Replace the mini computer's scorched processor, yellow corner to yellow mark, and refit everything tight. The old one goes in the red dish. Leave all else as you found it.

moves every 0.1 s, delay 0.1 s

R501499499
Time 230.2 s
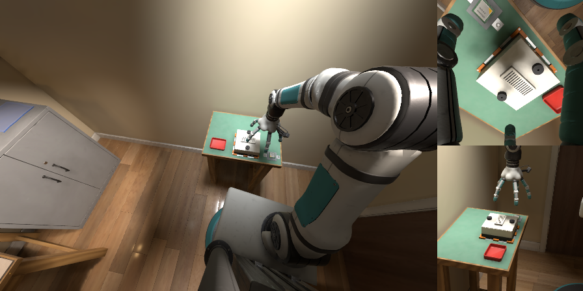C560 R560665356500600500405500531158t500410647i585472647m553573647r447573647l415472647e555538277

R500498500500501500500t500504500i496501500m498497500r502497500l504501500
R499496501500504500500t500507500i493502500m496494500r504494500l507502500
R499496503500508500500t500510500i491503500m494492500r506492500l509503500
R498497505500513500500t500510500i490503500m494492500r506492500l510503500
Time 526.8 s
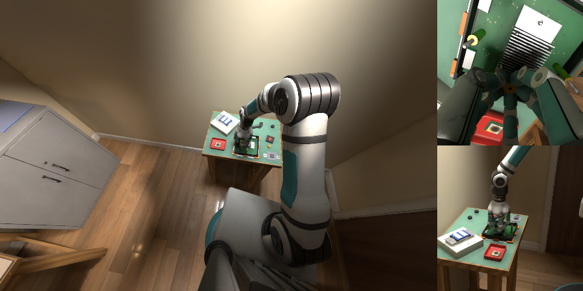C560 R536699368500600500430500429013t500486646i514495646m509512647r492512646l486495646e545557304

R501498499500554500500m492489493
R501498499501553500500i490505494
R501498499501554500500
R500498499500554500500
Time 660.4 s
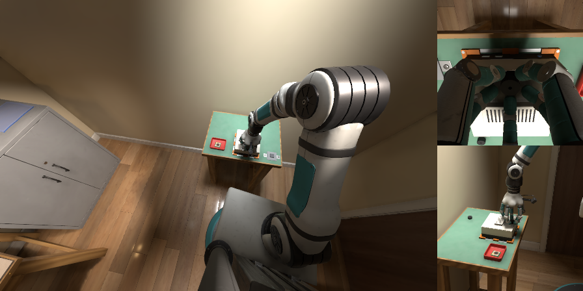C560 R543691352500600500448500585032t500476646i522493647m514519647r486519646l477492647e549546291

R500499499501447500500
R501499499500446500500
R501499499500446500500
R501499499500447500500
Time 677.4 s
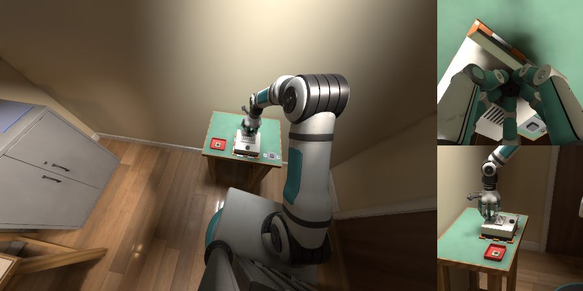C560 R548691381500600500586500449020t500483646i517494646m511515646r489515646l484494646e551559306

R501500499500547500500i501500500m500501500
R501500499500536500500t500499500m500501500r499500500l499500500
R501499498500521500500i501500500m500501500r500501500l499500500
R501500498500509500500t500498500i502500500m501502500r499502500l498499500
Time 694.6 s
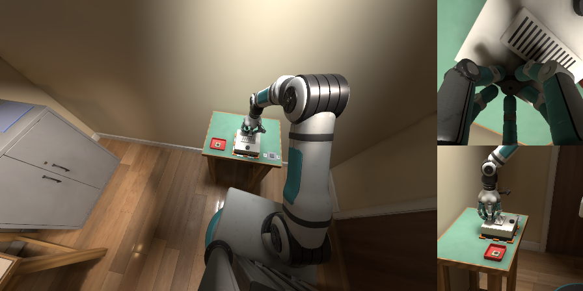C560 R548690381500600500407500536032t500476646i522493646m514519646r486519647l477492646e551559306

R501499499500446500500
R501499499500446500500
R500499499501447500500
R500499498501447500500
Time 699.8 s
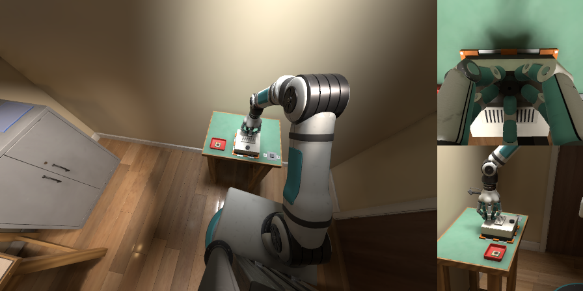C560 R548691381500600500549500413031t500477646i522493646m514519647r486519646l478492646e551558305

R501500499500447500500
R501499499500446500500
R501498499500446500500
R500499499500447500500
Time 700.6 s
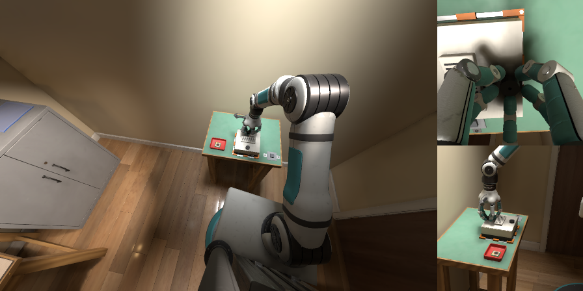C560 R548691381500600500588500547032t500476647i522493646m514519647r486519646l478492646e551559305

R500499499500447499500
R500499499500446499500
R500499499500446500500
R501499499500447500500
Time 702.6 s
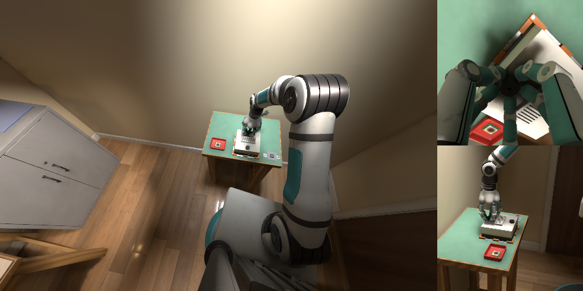C560 R548691381500600500460500409030t500477647i522493647m513518647r486519647l478492647e551559306

R501499499501495500500t500505500i494502500m497496500r504495500l506502500
R501499499t500504498i494502497m496495497r504495497l506502497
R501500499500500500500t500510494i486504491m491487491r509487491l515505491
Rt500515490i478507485m487481484r514481484l522507484
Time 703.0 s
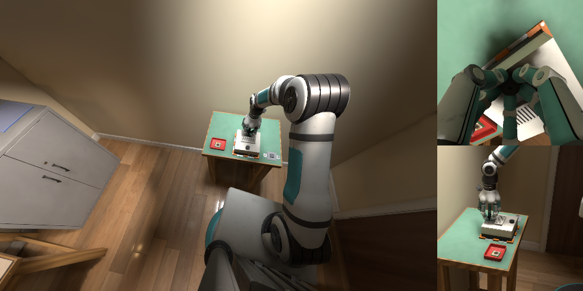C560 R548690381500600501479501402021t500482647i518494648m510515648r489515648l482494648e551558305

Rt500516491m487481485l522508485
R501498499500503500500t500515491i479507486m487481485r513481485l522508485
R501498499500512500500
R501498499501524500500i478506486
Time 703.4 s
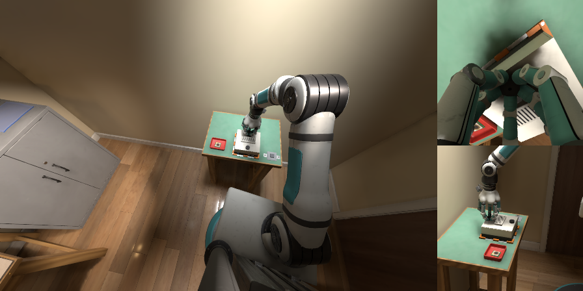C560 R548691381500600500478500402018t500483646i517495646m510514646r490514646l484494646e551559306

R501498499501538500500
R501498499500548500500
R501498499500552500500
R501498499500552500500
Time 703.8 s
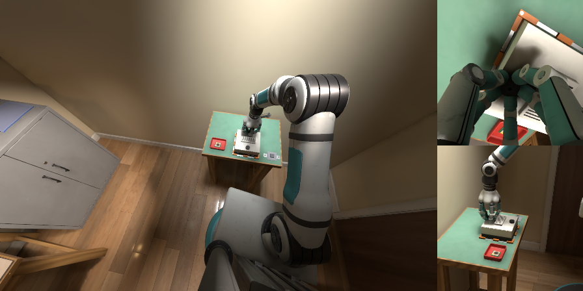C560 R548691381500600500433500426019t500483646i517495646m510514646r490514646l484494646e551559306

R501498499501552500500
R501498499501553500500
R501498499500553501500
R501498499500553501500
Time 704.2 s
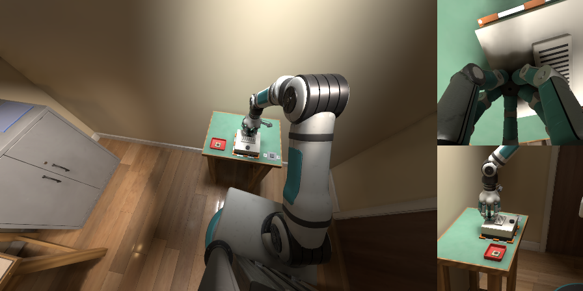C560 R548691381501600501400501493019t500483646i517495646m510514646r490514646l484494646e551559306

R501498499500553500500
R501498499500552500500
R501498499500552500500i478505486r511480486l521509486
R501498499500553500500
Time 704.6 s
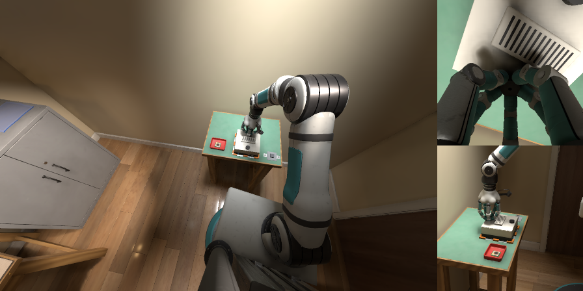C560 R548691381500600500424500565018t500483646i517495646m510514646r491514646l484494646e551559306

R501498499501553500500
R501498499501552500500
R501498499500552500500
R501498499500553500500
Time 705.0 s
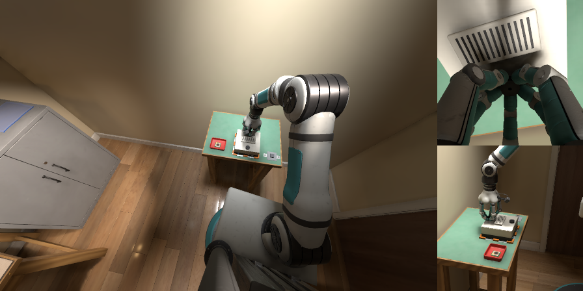C560 R548691381500600500491500600019t500483646i517495646m510513646r490514646l484495646e551559306

R501498499501553500500
R501498498501552500500
R501498498500552501500
R501498499500553501500
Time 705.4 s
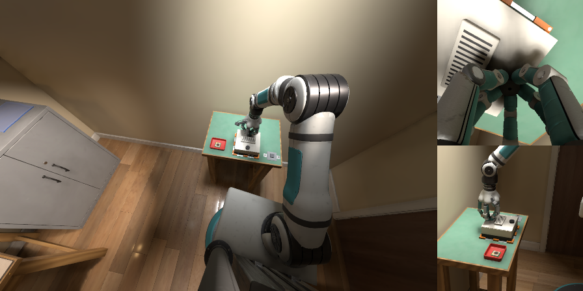C560 R548691381501600500563499578019t500483646i517495646m510513646r490514646l483495646e551559306

R501498499500551500500
R500498499500542500500t500516491m486483486l521507486
R500498499501534500500
R501498499501531500500i479507486m485483486r509479485l522506486
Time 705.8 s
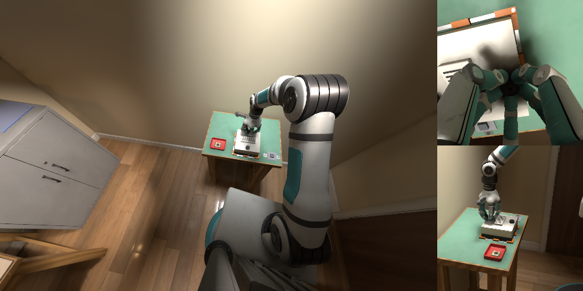C560 R548691381500600500598500518019t500482646i516494646m511513646r491515646l483496646e551559306

R501498499500530500500
R501498499500530500500i479508486m484484486l522504486
R501498499500530500500
R500497499500529500500i481512486m482487486r508478486l523500486
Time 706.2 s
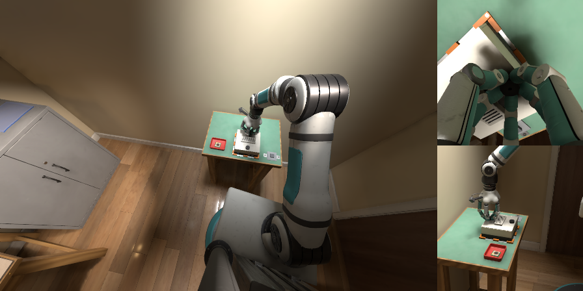C560 R548691381500600500598500479019t500482646i515492646m512512646r491515646l483497646e551559306

R500497499500527500500
R500497499501517500500i482513486m480488486r507478486l524498486
hold
Rt500516490i482514487r506477486l524497486
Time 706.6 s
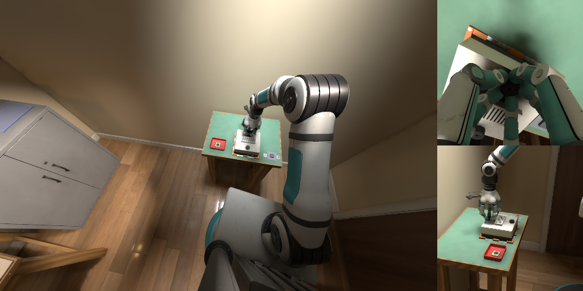C560 R548691381500600500581500442018t500482646i515491645m513511646r492515646l483497646e551559306

hold
Rt500512494i486508492m486490491r505484491l518499491
Rt500503499i496502498m496497498r502495498l506500498
Rt500499500i500499500m501500500r501501500l500501500
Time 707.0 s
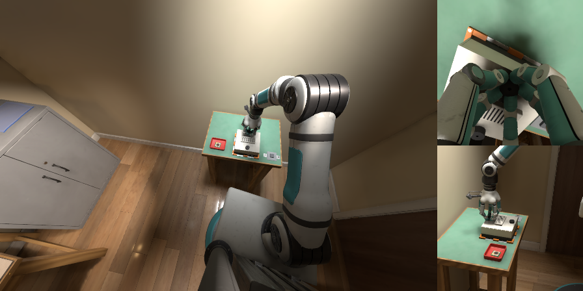C560 R548691381500600501581500442019t500482646i515492646m512512646r490514646l483496646e551559305

R501498499
Rt500499499i501500499m500500499r500500499l500500499
Rm500501499r499500499l500499499
Rt500497500i503500499m501503499r498502499l498498499
Rt500496500i503499500m502503500r497502499l497498499
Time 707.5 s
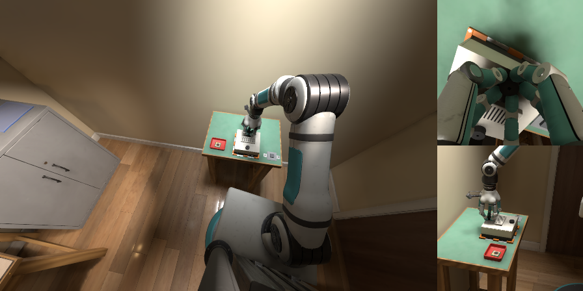C560 R548691381500600501581500441023t500480646i517491646m514513646r490517646l480497647e551559306

Rt500498500r498502500l497498499
Ri502500500m501502500
Rt500500501i502501501m500503501r499501501l499498501
Ri503502501m499503501r498500501
Rt500499500m499503501l500498501
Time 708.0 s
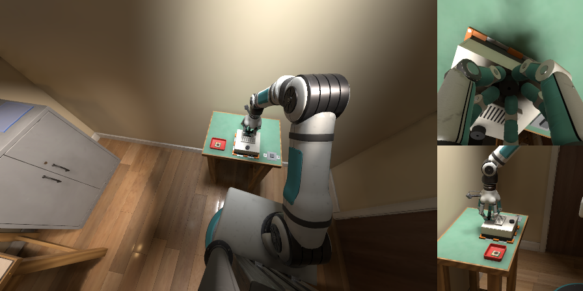C560 R548691381500600501581500441029t500477646i520491646m515516646r488519646l477495646e551559306

hold
hold
R500490499t500498500i502500500m501502500r499502500l499499500
R500482498500499500500t500495500i506499500m503505500r497504500l495498500
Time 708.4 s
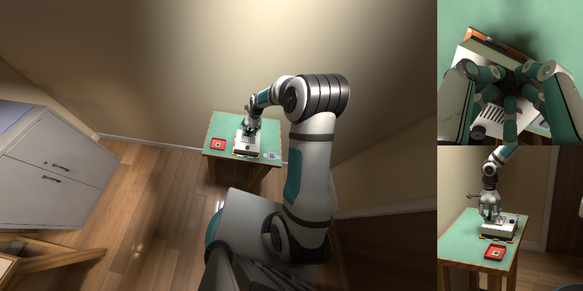C560 R548691381500600501581500441032t500476646i522492646m514519647r486519647l477493647e551559305

R501477494500492500500t500492500i509498500m505507500r495507500l492497500
R501476489500482500500t500490500i511497500m506509500r493509500l490497500
R501477483500467500500t500489500i511496500m507510500r493510500l489496500
R501480479500454500500t500488500i511496500m507510500r493510500l489496500
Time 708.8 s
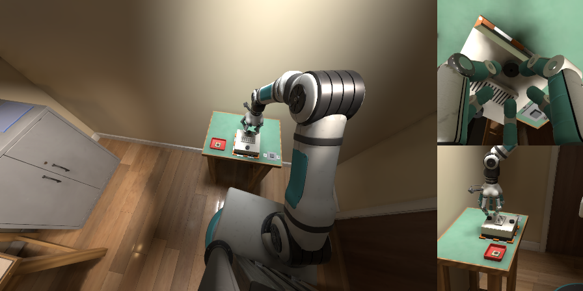C560 R548681378500600501590500457050t500467646i531490646m519526646r481526647l469490647e551553300

R501483476499448500500t500488500i511496500m507510500r493510500l488496500
R501485476499447499500t500488500i512496500m507510500r493510500l488496500
R501486476500447500500t500489500i511497500m507509500r493509500l489497500
R502486475500448500500t500493500
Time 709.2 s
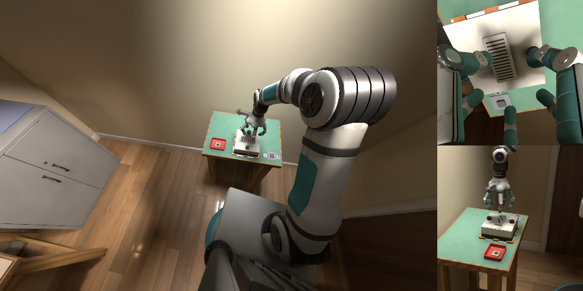C560 R548674369501600500595499531078t500452647i544485646m527538647r473538647l455485647e551546292

R502486475499448500500m503504500
R501486475499447500500
R501486475500447500500
R502486475500448500500
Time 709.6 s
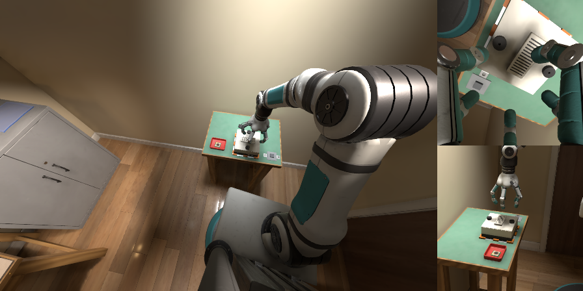C560 R549669358500600500546500589090t500447646i550484646m531543647r469542647l450484647e552540282

R502486475499449499500
R501487475499450499500
R501491476500460500500
R501496479500475500500
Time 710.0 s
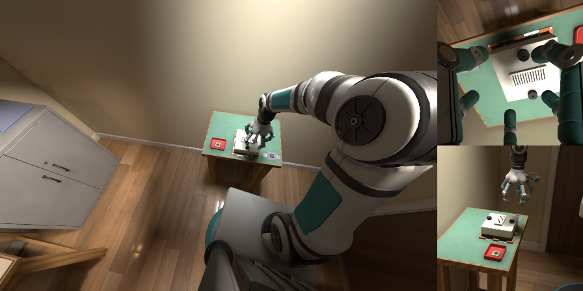C560 R549664348501600501475500597090t500447646i550484646m531543647r469542647l450484647e552535271

R501499486499488500500
R501499493
R501499498
hold
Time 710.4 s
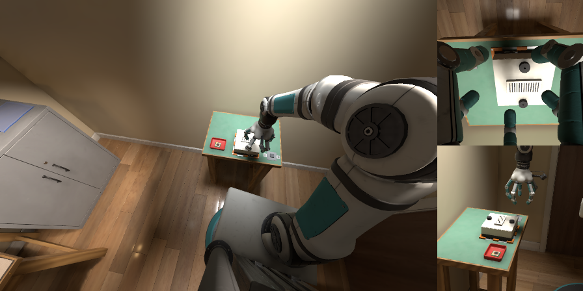C560 R549663344500600500459500591090t500447646i550484646m531543647r469542647l450484647e552534267

hold
hold
hold
hold
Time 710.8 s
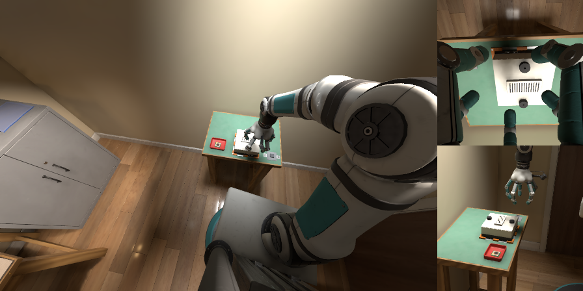C560 R549663344500600500459500591090t500447646i550484646m531543647r469542647l450484647e552534267

hold
hold
hold
hold
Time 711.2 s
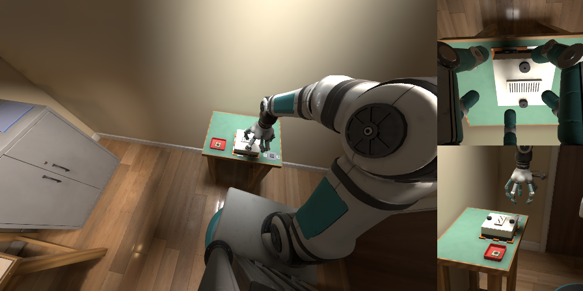C560 R549663344500600500459500591090t500447646i550484646m531543647r469542647l450484647e552534267

done
